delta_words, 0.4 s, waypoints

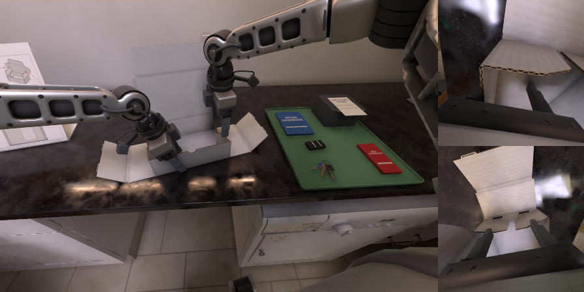R 3 313 403, -1 100 1, 32 2 -95, 79. L -119 376 318, 31 95 8, -32 2 95, 69. Base. Head -15 46. Camera 394, 0 71 70, 100 0 0

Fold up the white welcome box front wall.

R right 2 down 21 tipnear 1 tipright 1 open 1 L left 23 up 58 near 26 tipaway 1 cw 1 tipleft 1 close 7 B500500500 E501500
